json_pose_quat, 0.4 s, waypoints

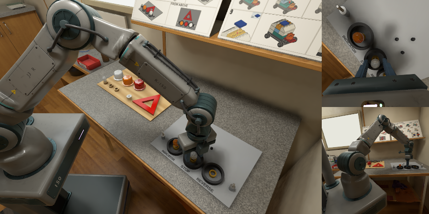R 632 28 822, -1 0 -100, 91 41 -1, 42. Base. Camera 559 -289 1355, -7 73 -68, 100 5 -5
{"arm": {"position": [0.632, 0.028, 0.822], "rotation": [0.001, -0.544, -0.839, 0.004], "gripper": 0.042}, "base": [0.000, 0.000, 0.000]}

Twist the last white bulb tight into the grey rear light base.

{"arm": {"position": [0.628, 0.032, 0.845], "rotation": [0.001, -0.540, -0.841, 0.004]}}
